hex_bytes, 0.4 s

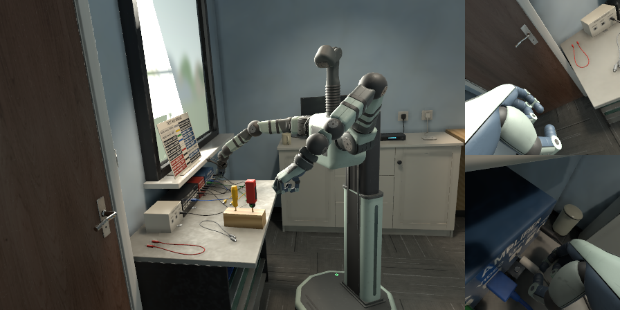R -163 701 2090, -39 91 -13, 18 21 96, 0, tips 15 31 90, 16 47 91, 5 37 56, -8 36 50. L 147 433 1088, -2 99 17, 99 0 12, 13, tips 14 -21 91, 14 -58 92, 6 -37 62, -8 -34 56. Base. Camera 739, -2 25 97, 100 8 0

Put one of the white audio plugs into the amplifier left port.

81A7FD7F57FB89E7FAFFF80A8417E68087D07E98017FE7EE8008007E5800800800800800800D35800800800800800800800800800800800800800800800
